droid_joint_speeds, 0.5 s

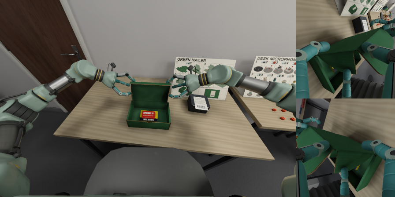R joints 87 56 -89 104 -72 44 -50, 551 -128 1009, 28 79 -54, -18 -51 -84, 73, tips 0 -44 146, 37 22 145, -42 21 146. L joints 71 48 -64 94 -84 66 -61, 565 114 1010, 18 -82 -54, 12 -53 84, 72, tips 0 43 145, 37 -21 146, -41 -20 145. Torso joints 336. Base. Head 1 45. Camera 107 1 1372, 70 1 -71, 1 -100 0

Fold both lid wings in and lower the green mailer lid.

[-0.13, 0.08, 0.05, 0.25, -0.10, -0.10, -0.46, 0.60, 0.000, 0.012, -0.002, -0.015, -0.009, -0.002, 0.020, -0.007, -0.003, -0.15, 0.10, 0.04, 0.28, -0.01, -0.11, -0.46, 0.51, 0.000, -0.002, 0.001, 0.000, 0.000, 0.000, 0.008, -0.003, 0.002, 0.000, 0.000, 0.000, 0.000, 0.00, 0.00]
